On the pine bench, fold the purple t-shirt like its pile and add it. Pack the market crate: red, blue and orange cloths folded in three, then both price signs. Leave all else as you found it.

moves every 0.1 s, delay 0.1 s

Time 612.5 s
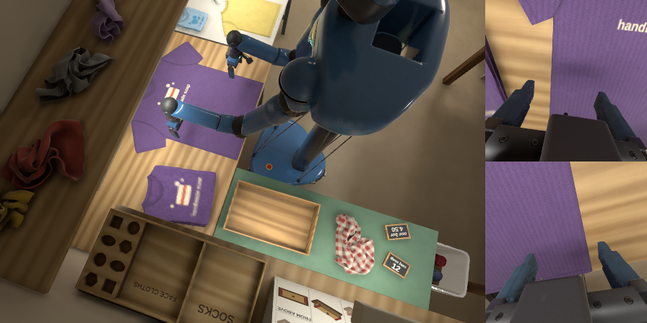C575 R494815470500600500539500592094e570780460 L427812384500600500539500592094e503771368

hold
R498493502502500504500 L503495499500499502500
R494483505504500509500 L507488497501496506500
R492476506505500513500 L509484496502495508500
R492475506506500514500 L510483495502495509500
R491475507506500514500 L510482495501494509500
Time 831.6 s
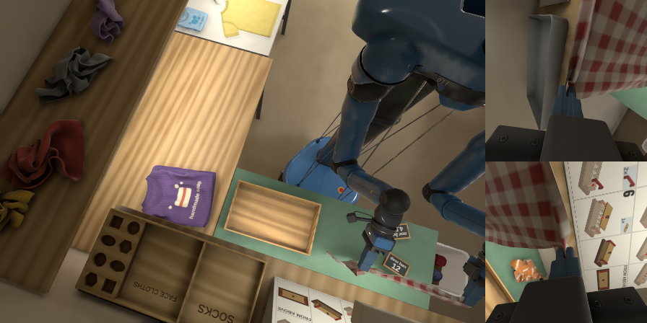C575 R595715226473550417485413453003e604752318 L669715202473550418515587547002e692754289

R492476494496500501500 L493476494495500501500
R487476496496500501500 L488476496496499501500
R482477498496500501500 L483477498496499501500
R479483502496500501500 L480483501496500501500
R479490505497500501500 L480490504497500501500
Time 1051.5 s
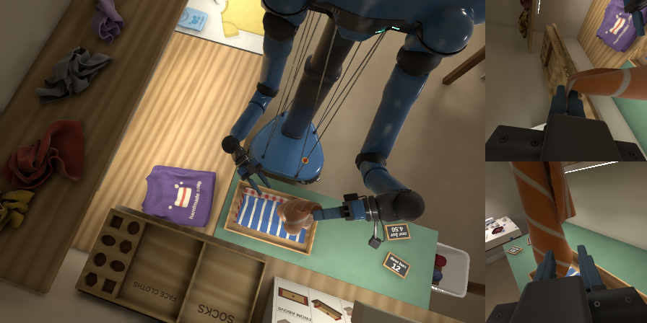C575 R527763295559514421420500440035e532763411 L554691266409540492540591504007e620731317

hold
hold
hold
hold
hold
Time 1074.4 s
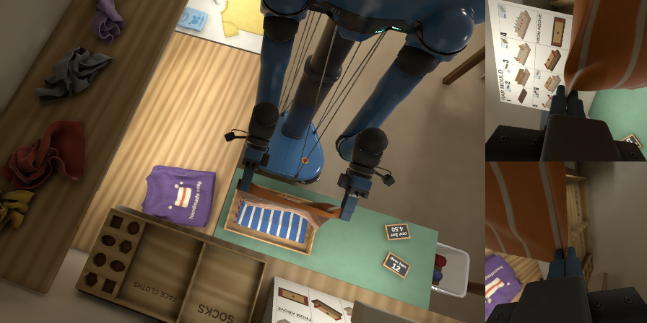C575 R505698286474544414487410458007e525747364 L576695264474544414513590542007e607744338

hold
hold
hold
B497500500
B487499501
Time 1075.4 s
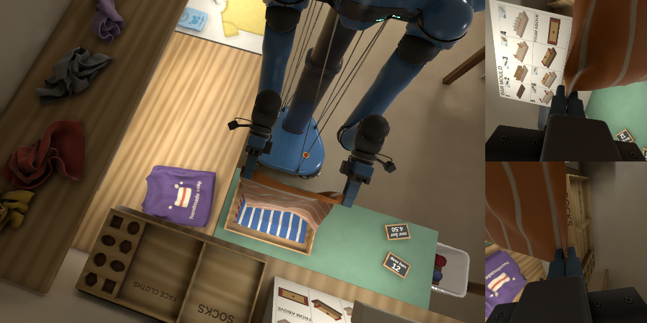C575 R508697300474543414488410459007e528747376 L580694278474543414512590541007e610744350

hold
hold
hold
hold
hold
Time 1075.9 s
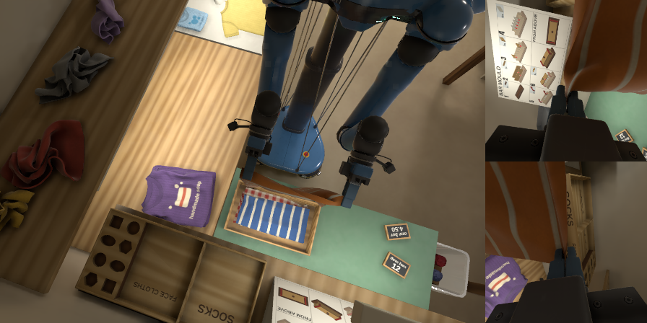C575 R507700294474545414487411457007e528747376 L579696273474545414513590543007e610744349

hold
hold
hold
hold
hold
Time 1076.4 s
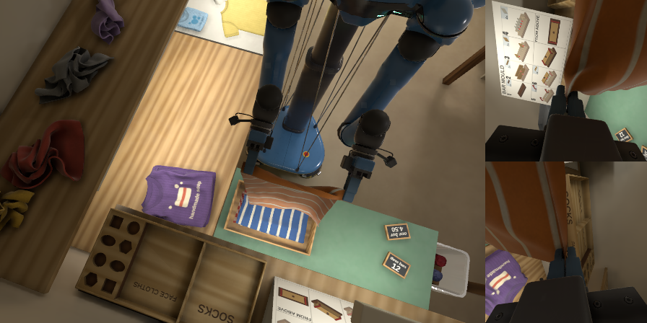C575 R507698297474544414488410458007e528747376 L579695276474544414512590542007e610744349

hold
hold
hold
hold
hold
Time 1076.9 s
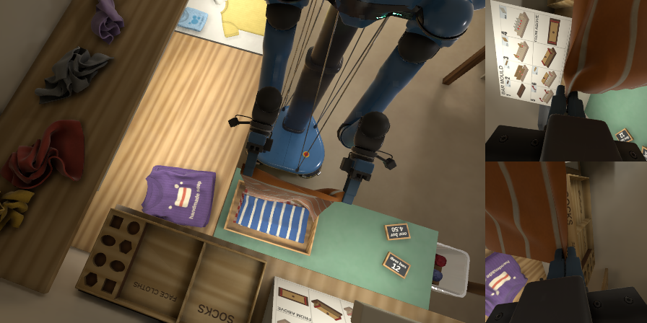C575 R507698298474544414488410458007e528747376 L579695276474544414512590542007e610744349

hold
hold
hold
hold
hold
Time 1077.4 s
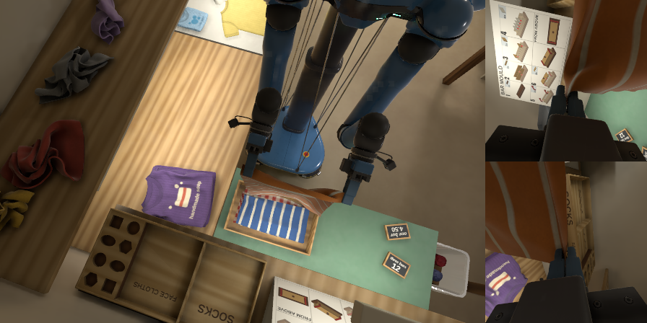C575 R507699297474544414488410458007e528747376 L579695275474544414513590542007e610744349

hold
hold
hold
hold
hold
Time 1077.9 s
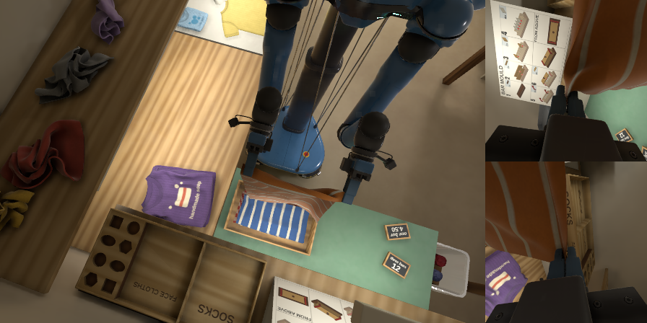C575 R507698297474544414488410458007e528747376 L579695276474544414512590542007e610744349

hold
hold
hold
hold
hold
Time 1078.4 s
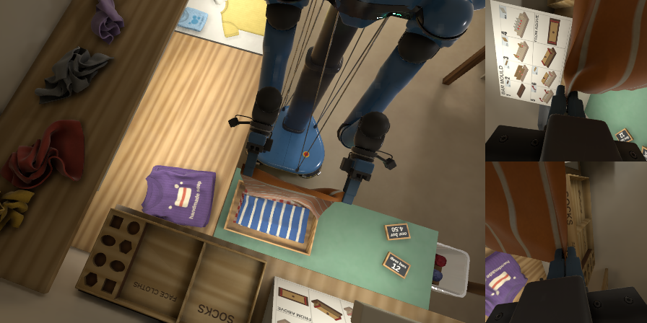C575 R507698297474544414488410458007e528747376 L579695276474544414512590542007e610744349

hold
hold
hold
hold
hold
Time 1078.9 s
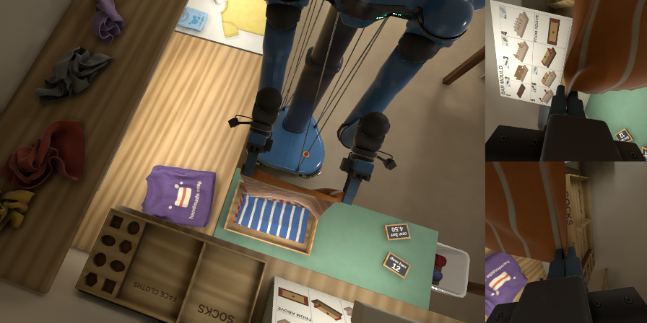C575 R507698297474544414488410458006e528747376 L579695276474544414512590542007e610744349

hold
hold
hold
hold
hold
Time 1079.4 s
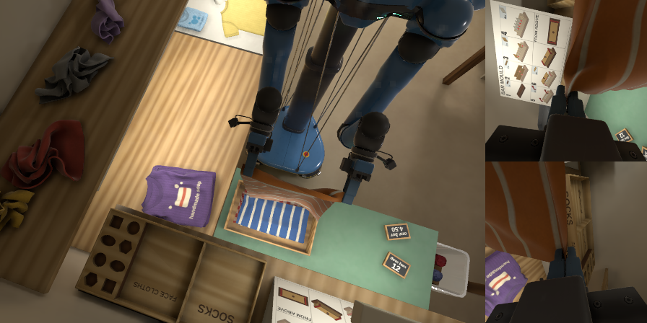C575 R507698297474544414488410458006e528747376 L579695276474544414512590542007e610744349

hold
hold
hold
hold
hold
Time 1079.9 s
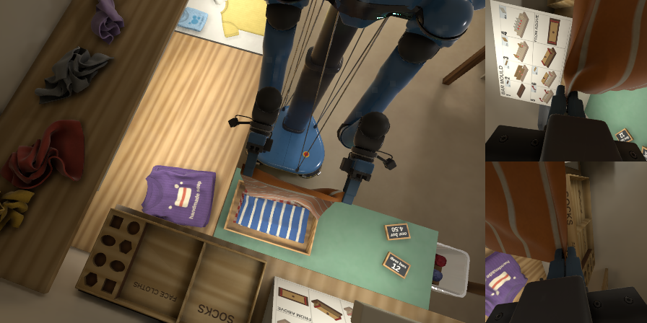C575 R507698297474544414488410458007e528747376 L579695276474544414512590542007e610744349

hold
hold
hold
hold
hold
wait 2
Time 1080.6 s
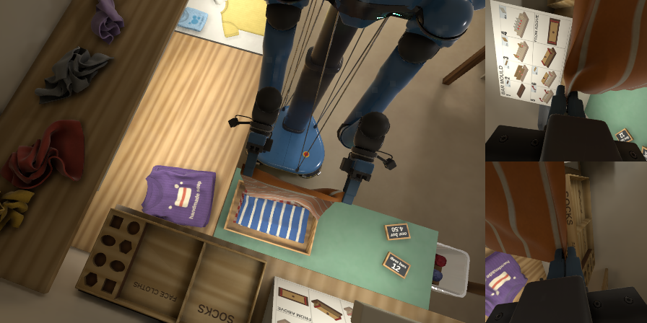C575 R507698297474544414488410458006e528747376 L579695276474544414512590542007e610744349

hold
R502501500 L502504500
R503503500 L503508500
R504504500 L504510499
R504503499 L504510499
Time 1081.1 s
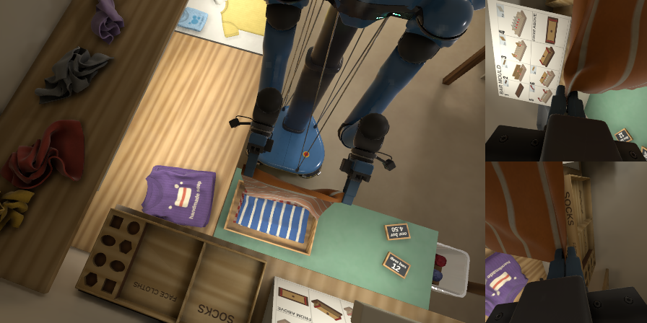C575 R508700297474544414487410458007e529748377 L580698275474544414512590542007e612746351

R504503499 L504511500
R504504499 L503511500
R504504500 L503510499
R503504500 L504510499
R503504500 L504510499
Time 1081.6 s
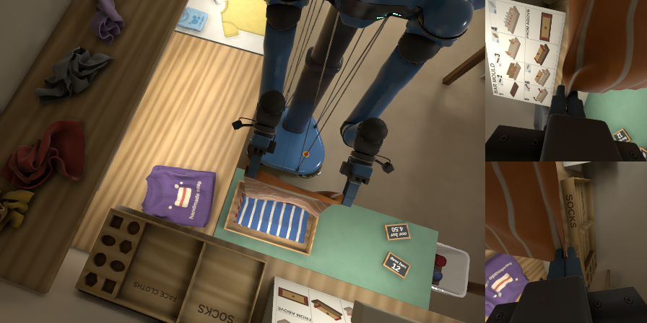C575 R510702296474544414488410458006e530749379 L582704275474544414513590542007e616750355

R504503499 L503509499501500500500
L502506500
R501501500
hold
hold
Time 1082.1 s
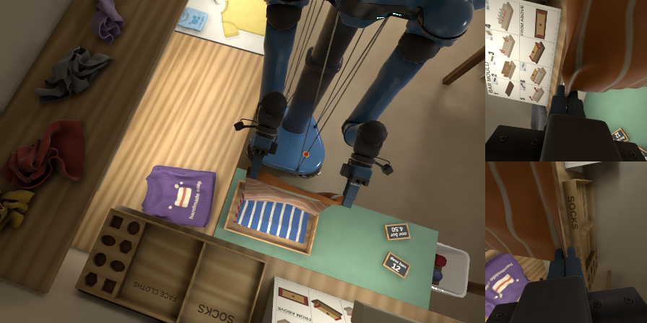C575 R511703296474544414488410458006e531750380 L583707275474545414513589543007e617751357

hold
hold
hold
hold
hold
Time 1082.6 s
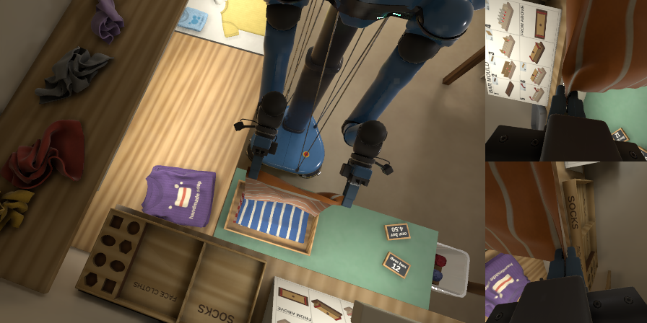C575 R511703296474544414488410458006e531750380 L583707275474545414513590543007e617751357

hold
hold
hold
hold
R499506503501500499500 L500506501
R499513505502500499500 L499513503501500499500
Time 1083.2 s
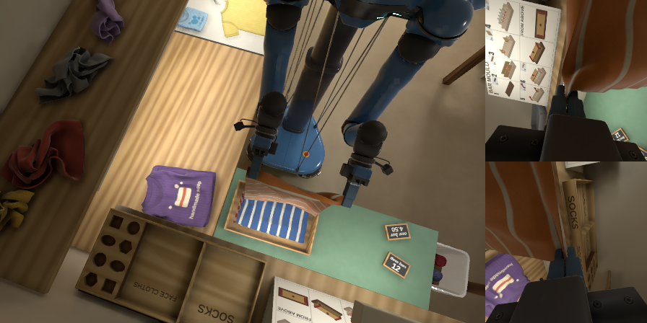C575 R511704296474545414487411457006e531750380 L583708275474545414513589543007e618752358

R499515506502500499500 L499515504
R500514507502500499500 L499514505502500499500
R500514508 L500514506
R501513507502500500500 L501514506502499499500
R501512507 L501513506
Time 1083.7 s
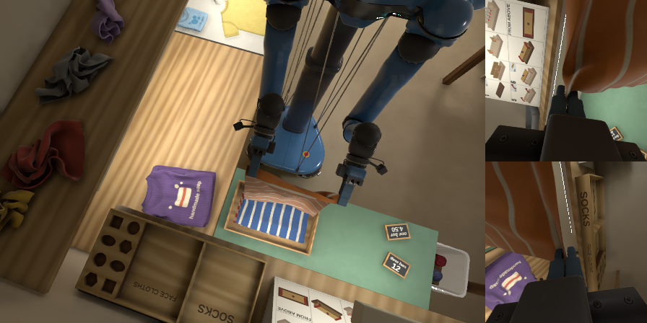C575 R511712300475548416486412454006e531754387 L583716277475548416514588545007e620755364

R502512508501500500500 L501512506501500500500
R502512509 L502511507
R503511510501500500500 L503511508501500500500
R503511511 L503511509
R503511511 L503511510
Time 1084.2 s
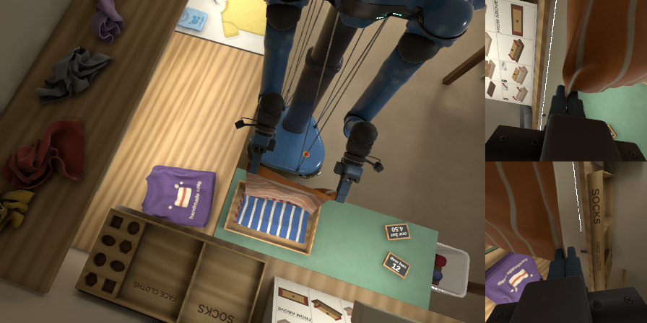C575 R512719305475549417486413453006e533757396 L584723281475549416514587547007e624758371

R504510512501500499500 L503510511501500500500
R504509512 L503509510
R502505507 L502506506
hold
R500500500
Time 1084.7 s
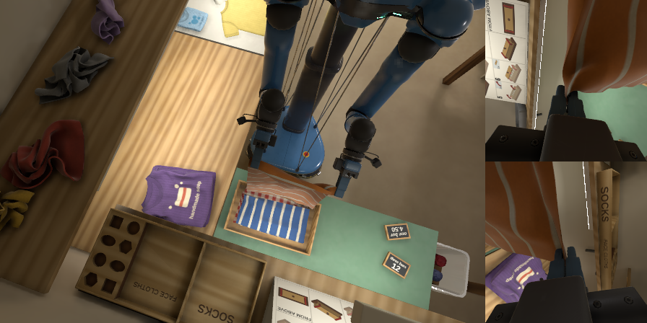C575 R514722310475550417485414452006e534759402 L585727285475550417514587548007e627760376

hold
hold
hold
hold
hold
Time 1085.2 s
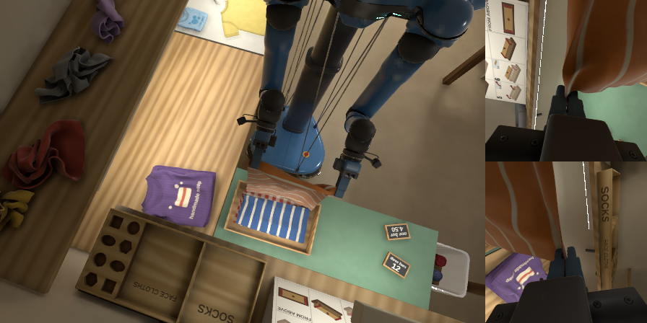C575 R514723309475550417485414452006e534759402 L585727285475550417514587548007e627760376

hold
hold
hold
hold
hold
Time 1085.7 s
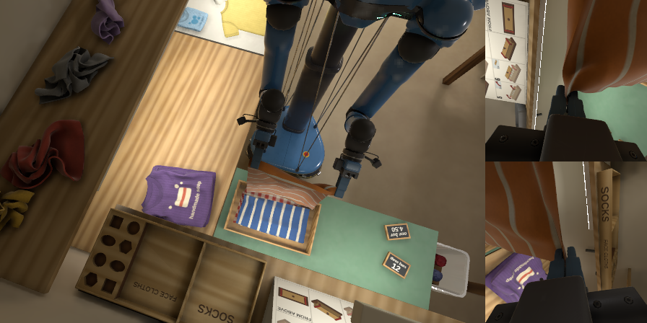C575 R514723309475550417485414452006e534759402 L585727285475550417514587548007e627760376

hold
hold
hold
hold
hold
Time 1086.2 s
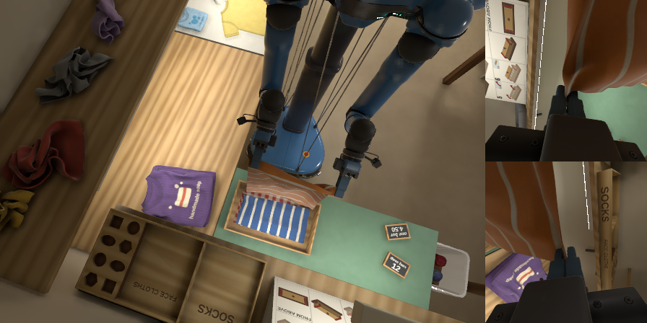C575 R514723309475550417485414452006e534759402 L585727285475550417514587548007e627760376

hold
hold
hold
hold
hold
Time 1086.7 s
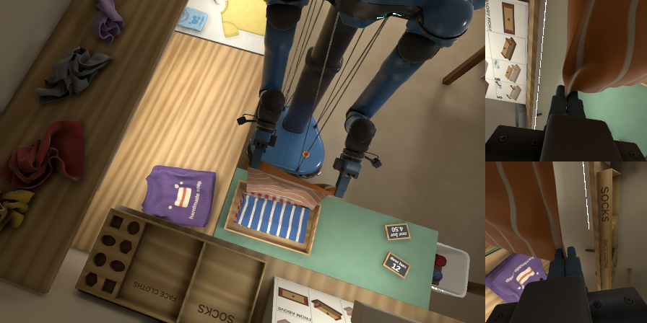C575 R514723309475550417485414452006e534759402 L585727285475550417514587548007e627760376

hold
hold
hold
hold
hold
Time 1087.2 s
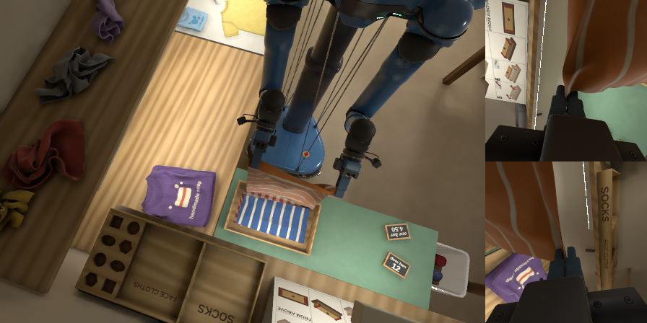C575 R514723309475550417485414452006e534759402 L585727285475550417514587548007e627760376

hold
hold
hold
hold
hold
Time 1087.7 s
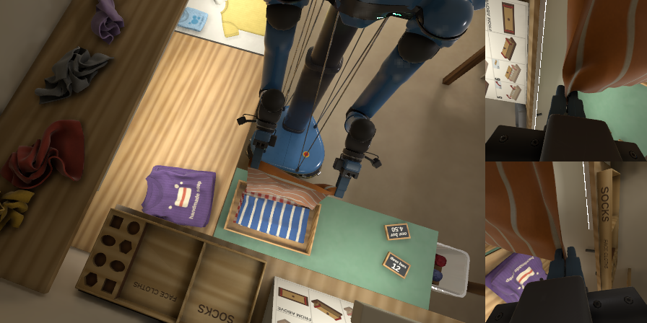C575 R514723309475550417485414452006e534759402 L585727285475550417514587548007e627760376

hold
hold
hold
hold
hold
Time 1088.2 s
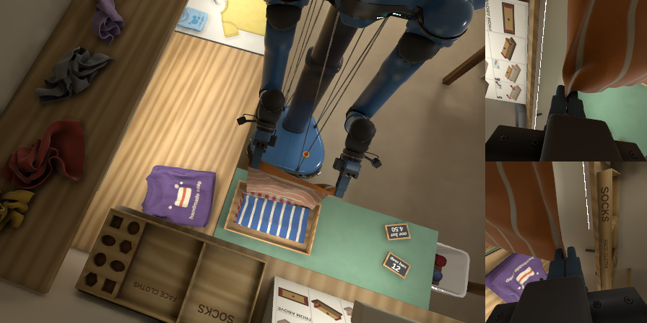C575 R514723309475550417485414452006e534759402 L585727285475550417514587548007e627760376

hold
hold
R500499500500500500506
hold
R500500500
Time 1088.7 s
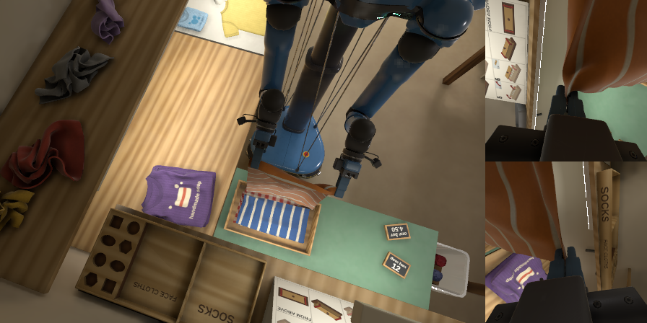C575 R514722309475550417485414452006e534759402 L585727285475550417514587548007e627760376

hold
hold
hold
hold
hold
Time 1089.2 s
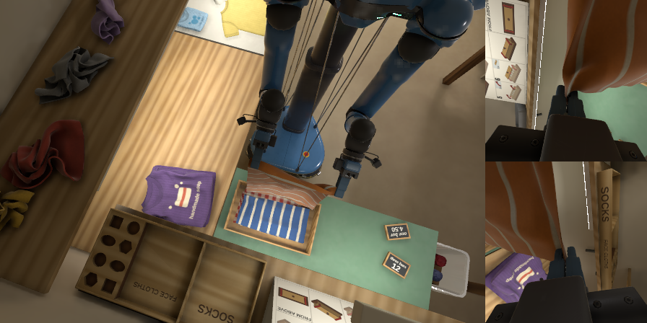C575 R514723309475550417485414452007e534759402 L585727285475550417514587548007e627760376

hold
hold
hold
hold
hold
hold
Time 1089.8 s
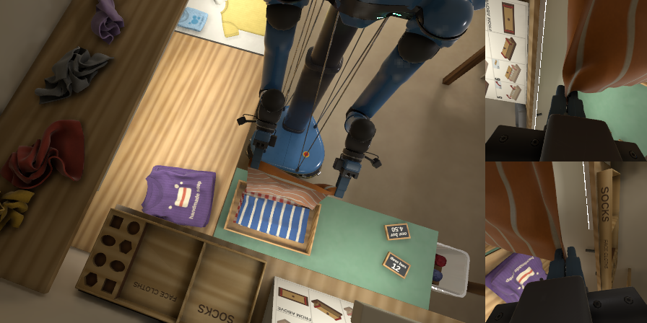C575 R514723309475550417485414452007e534759402 L585727285475550417514587548007e627760376

hold
hold
hold
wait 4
R501506500 L502505503501500499500
R501511499501500500500 L502509504502500499500
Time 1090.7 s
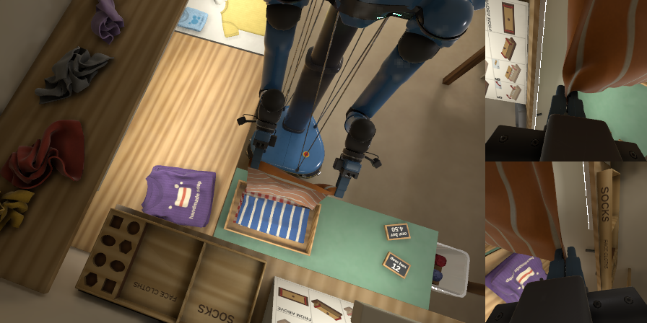C575 R514724309475551417485414452007e534760403 L585728285476550417515586548007e627760376

R500511496502499500500 L500509499502500500500
R498507491502499500500 L498506493502500500500
R496506487 L496505488502500499500
R495506485502500499500 L495505485502500499500
R495506486 L496506486
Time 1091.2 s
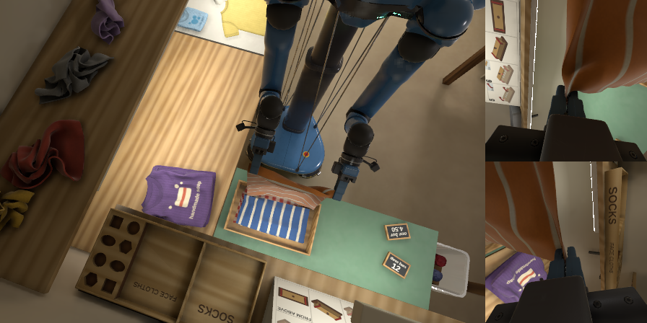C575 R513728304476553419485416449007e533759401 L584731281476554419516584551007e626759374

R496506487501500500500 L497506488501500500500
R497506489501500500500 L497506489502500500500
R497506490502500499500 L497506490502500500500
R497506489502500499500 L497507490502500499500
R497507489 L497508489
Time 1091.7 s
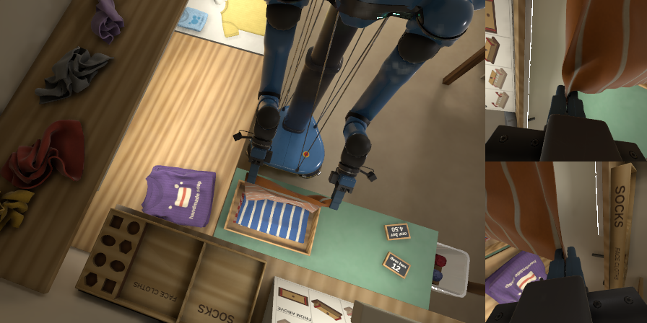C575 R511732297477556421484417446007e532758397 L582735275477557421516582554007e625758370

R496508488501501500500 L497508489501500500500
R496507488502500500500 L497507490502500500500
R497507489502500500500 L497506490
R497507490501500499500 L497507489501500500500
R497507489501500499500 L497508489501500499500
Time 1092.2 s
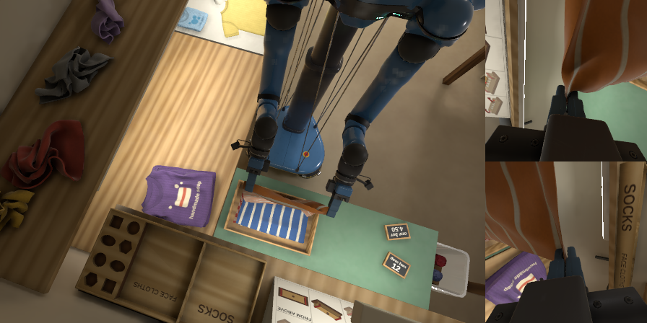C575 R509736291477559422483419444007e531757394 L580740269477559422517581556007e624757367

R496507489 L497507490502500499500
R496508489501500500500 L497507490
R497508489502500500500 L497508490501500500500
R497507489 L497508490501500500500
R497506490501500499500 L497506490502500500500
